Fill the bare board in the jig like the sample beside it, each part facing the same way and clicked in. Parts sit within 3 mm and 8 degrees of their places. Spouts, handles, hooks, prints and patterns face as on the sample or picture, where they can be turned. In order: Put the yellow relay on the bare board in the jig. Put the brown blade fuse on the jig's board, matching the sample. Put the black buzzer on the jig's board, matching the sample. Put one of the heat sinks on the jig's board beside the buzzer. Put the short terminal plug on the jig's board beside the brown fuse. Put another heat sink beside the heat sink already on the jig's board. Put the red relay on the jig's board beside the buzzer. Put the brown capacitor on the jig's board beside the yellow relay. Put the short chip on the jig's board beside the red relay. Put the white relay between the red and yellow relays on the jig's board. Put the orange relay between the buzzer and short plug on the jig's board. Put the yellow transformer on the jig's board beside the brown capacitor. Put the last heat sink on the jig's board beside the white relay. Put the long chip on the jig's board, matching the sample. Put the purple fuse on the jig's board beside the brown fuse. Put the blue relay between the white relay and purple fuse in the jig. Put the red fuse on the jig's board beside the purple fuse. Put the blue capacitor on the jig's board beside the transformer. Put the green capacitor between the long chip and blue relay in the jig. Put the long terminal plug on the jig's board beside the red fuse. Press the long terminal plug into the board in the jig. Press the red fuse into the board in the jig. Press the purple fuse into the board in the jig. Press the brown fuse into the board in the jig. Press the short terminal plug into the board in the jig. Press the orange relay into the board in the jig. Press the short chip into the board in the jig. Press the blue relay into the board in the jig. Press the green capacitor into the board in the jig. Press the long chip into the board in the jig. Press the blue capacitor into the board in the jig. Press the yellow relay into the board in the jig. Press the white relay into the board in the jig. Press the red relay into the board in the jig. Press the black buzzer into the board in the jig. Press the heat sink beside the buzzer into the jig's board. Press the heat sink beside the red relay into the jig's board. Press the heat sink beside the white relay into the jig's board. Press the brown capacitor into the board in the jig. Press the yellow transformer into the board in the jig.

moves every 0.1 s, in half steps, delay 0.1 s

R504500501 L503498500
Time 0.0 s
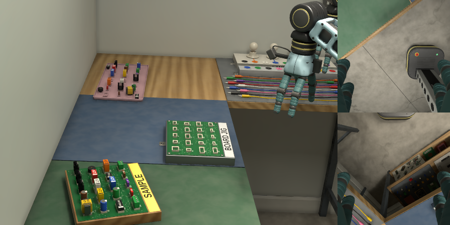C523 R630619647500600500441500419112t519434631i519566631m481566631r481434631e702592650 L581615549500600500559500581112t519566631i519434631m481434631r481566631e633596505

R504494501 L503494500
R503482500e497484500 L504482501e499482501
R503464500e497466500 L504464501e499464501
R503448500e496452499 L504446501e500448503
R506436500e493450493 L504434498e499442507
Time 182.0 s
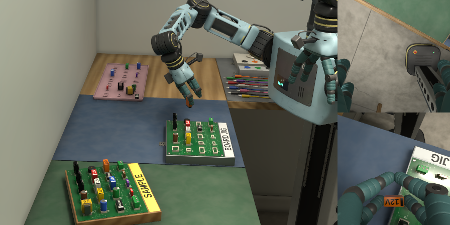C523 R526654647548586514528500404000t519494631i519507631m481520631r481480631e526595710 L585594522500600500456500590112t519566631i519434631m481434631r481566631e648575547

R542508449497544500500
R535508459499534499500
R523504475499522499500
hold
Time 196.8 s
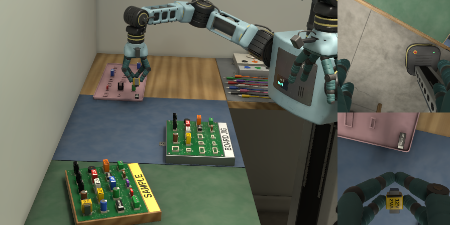C523 R473652687500600503597499524000t519495630i519508631m481519631r481482631e532602735 L585594523500600500456500590112t519566631i519434631m481434631r481566631e648575547

R499498450491452498500e489490468
R501498449491454498500e486494465
R499496448493454499500
R501498446494452497500
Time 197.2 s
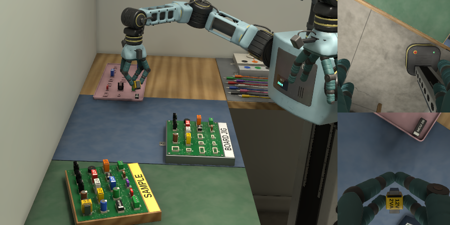C523 R472652679502600498586499551000t519495630i519508631m481519631r481482631e529601730 L585594523500600500456500590112t519566631i519434631m481434631r481566631e648575547

R502498445497452497500
R503498443499452499500i500497498
R505498442499452501500
R507498439500452503500
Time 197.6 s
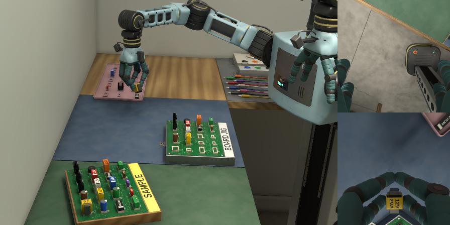C523 R472652668505600497565499576000t519495630i519508630m481519631r481482631e526601720 L585594522500600500456500590112t519566631i519434631m481434631r481566631e648575547

R509498440500452503500i500497499
R510498439502452504500
R512500437502452507500
R515500437502452507500
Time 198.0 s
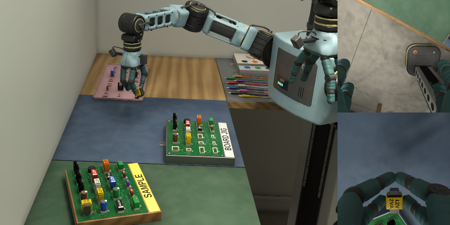C523 R473652657503600499540499592000t519495630i519509630m481519631r481482631e524601712 L585594522500600500456500590112t519566631i519434631m481434631r481566631e648575547

R516500439500454508500
R517498440502454510500i500496499
R519498438500454511500
R522500438499454513500
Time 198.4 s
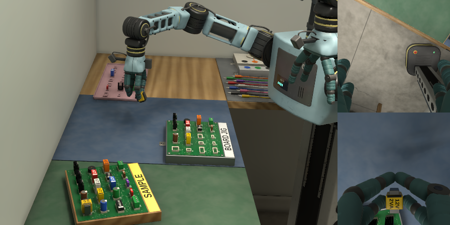C523 R476652646498600501513499599000t519495630i519509630m481519631r481482631e524601705 L585594522500600500456500590112t519566631i519434631m481434631r481566631e648575547

R522500438499454513500e503492470
R523500440498454514500
R525498441498454514500
R526500442495454514500
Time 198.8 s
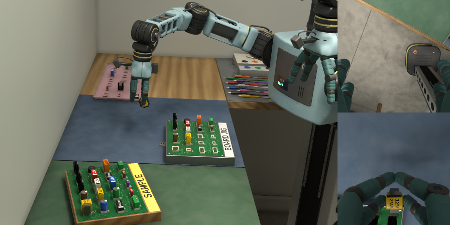C523 R479652634490599499485500599000t519495630i519508631m481519631r481482631e524599701 L585594522500600500456500590112t519566631i519434631m481434631r481566631e648575547

R529500442495454514500
R530500444492454514500
R532500445492454514500
R532500448491454513500
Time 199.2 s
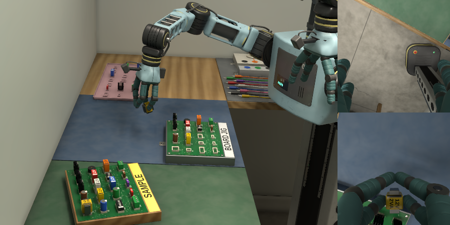C523 R484653624483598492458500591000t519495630i519508631m481519631r481482631e524599699 L585594522500600500456500590112t519566631i519434631m481434631r481566631e648575547

R533500446492454512500
R535500448492454512500
R535500448490454510500
R536500449489454509500
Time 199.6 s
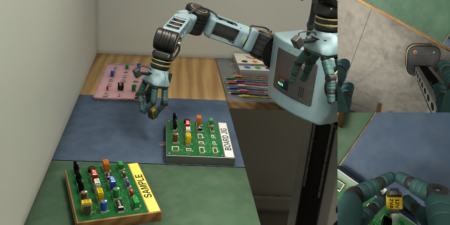C523 R489653614479596482435499576000t519495630i519508631m481519631r481482631e524600697 L585594522500600500456500590112t519566631i519434631m481434631r481566631e648575547

R536500452489454509500
R538502453489452506500
R538500453489452506500e500506489
R539500455490452505500e499508486
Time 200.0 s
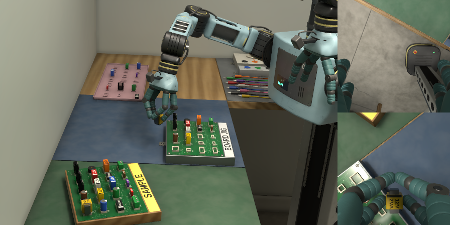C523 R495653605481594471416500554000t519495630i519508631m481519631r481482631e524602695 L585594522500600500456500590112t519566631i519434631m481434631r481566631e648575547

R539500455490452505500
R541502456492452503500
R539504457493454502500
R539506460494454500500
